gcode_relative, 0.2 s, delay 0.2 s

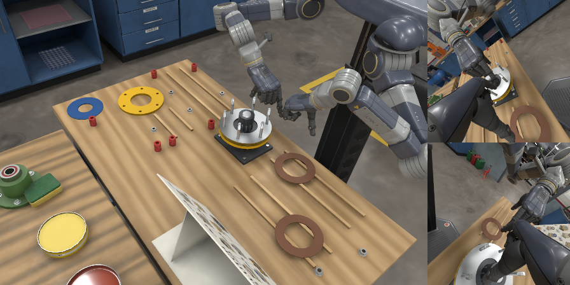R 357 54 185, -2 0 -100, -41 91 0, 72, tips 15 -13 123, 15 106 124, 6 43 74, -10 40 66, -22 39 59. L 315 181 186, -2 0 -100, -40 92 1, 72, tips 15 13 123, 15 -106 124, 6 -44 74, -10 -40 66, -21 -39 59. Base. Camera 880 851 896, -28 -66 -70, -93 36 4

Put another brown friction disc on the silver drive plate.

T1 G91 G1 X0.5 Y0.4 Z-0.2 A0.0 B0.0 C0.0 S72.1
T2 G91 G1 X0.5 Y0.4 Z-0.2 A0.0 B0.0 C0.0 S72.2
M100 (base) -19.5 46.2 -4.7
